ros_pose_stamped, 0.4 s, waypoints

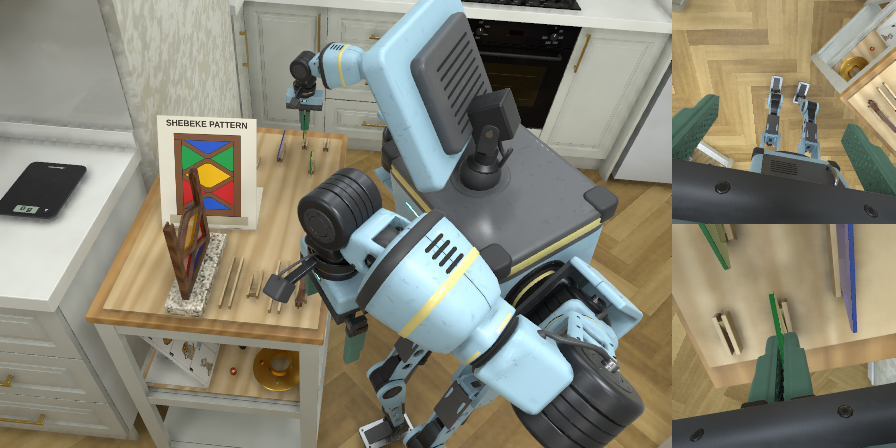R 34 -785 954, 0 0 -100, 86 -51 0, 3. L 402 140 1324, 1 0 -100, 0 -100 0, 110. Base. Camera 599 499 1919, -34 -62 -71, -90 44 4
right_pose: {position: {x: 0.0340, y: -0.7851, z: 0.9535}, orientation: {x: -0.868, y: -0.497, z: 0.002, w: 0.001}}
right_gripper: {position: 0.0032}
left_pose: {position: {x: 0.4017, y: 0.1404, z: 1.3236}, orientation: {x: 1.000, y: 0.001, z: 0.004, w: 0.002}}
left_gripper: {position: 0.1100}
base: {forward: 0.0000, left: 0.0000, turn_left: 0.000}

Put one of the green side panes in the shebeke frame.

right_pose: {position: {x: 0.0629, y: -0.7581, z: 1.0604}, orientation: {x: -0.868, y: -0.497, z: 0.002, w: 0.001}}
right_gripper: {position: 0.0000}
left_pose: {position: {x: 0.4017, y: 0.1406, z: 1.3236}, orientation: {x: 1.000, y: 0.001, z: 0.004, w: 0.003}}
base: {forward: -0.0001, left: -0.0001, turn_left: 0.000}
